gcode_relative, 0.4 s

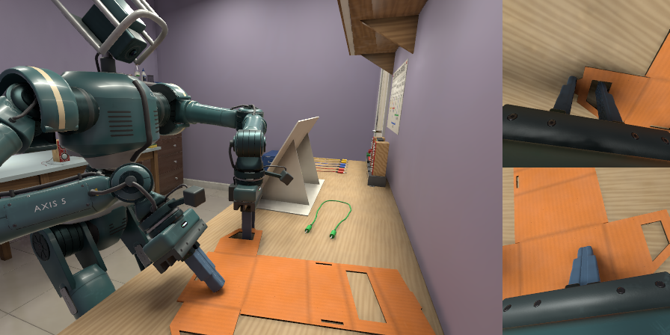R 509 -237 18, 64 14 -76, 23 -97 1, 0. L 480 -35 13, 0 0 -100, 23 -97 1, 32. Base. Camera 719 -582 303, -39 90 -22, 92 40 2

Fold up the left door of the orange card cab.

T1 G91 G1 X0.0 Y0.0 Z0.0 A0.0 B0.0 C0.0 S0.5
T2 G91 G1 X1.4 Y-4.2 Z16.2 A-1.8 B-0.3 C0.1 S31.7
